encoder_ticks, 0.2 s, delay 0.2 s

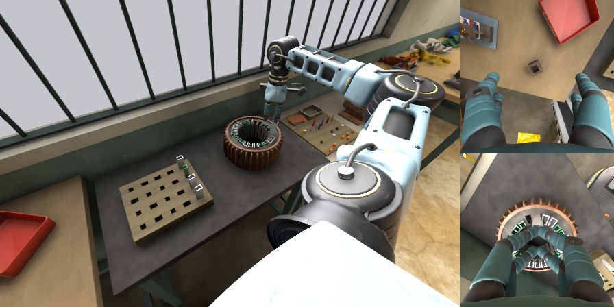R joints 66 96 -64 87 -88 92 52, 367 -584 185, -1 0 -100, -49 87 0, 0, tips 18 -4 131, 19 7 131, -19 6 131, -19 -5 131. L joints 119 52 -108 86 -73 97 -57, 510 295 287, 0 0 -100, 0 -100 0, 112, tips 19 66 131, 19 -66 131, -19 -66 131, -19 66 131. Torso joints 652. Base. Head -49 46. Camera 105 -60 593, 45 -52 -72, -75 -66 0
2798,3145,1319,3041,1052,3098,2643,0,18,-4,131,19,7,131,-19,6,131,-19,-5,131,3400,2638,824,3029,1219,3148,1396,112,19,66,131,19,-66,131,-19,-66,131,-19,66,131,652,0,0,2048,1492,2574

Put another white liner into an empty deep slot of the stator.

2780,3147,1298,3041,1058,3058,2641,0,18,5,126,19,-8,124,-19,-10,123,-19,10,123,3400,2636,824,3028,1219,3148,1397,112,19,66,131,19,-66,131,-19,-66,131,-19,66,131,652,0,0,2048,1494,2574
